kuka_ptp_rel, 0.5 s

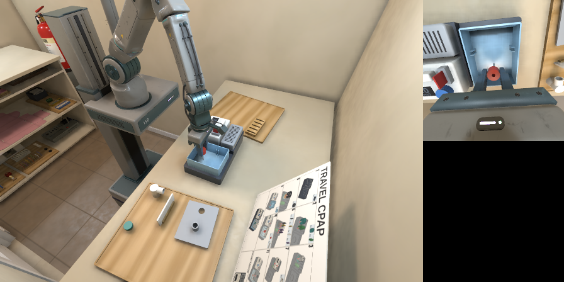R joints -2 34 -20 120 22 30 -35, 474 -108 90, -1 0 -100, 1 -100 0, 27. Torso joints 536. Base. Camera 749 -572 679, -32 63 -71, 90 43 -2

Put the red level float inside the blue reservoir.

PTP_REL {A1 0.29, A2 0.59, A3 0.40, A4 0.36, A5 0.36, A6 -1.40, A7 -0.26}
GRIP(23.2)
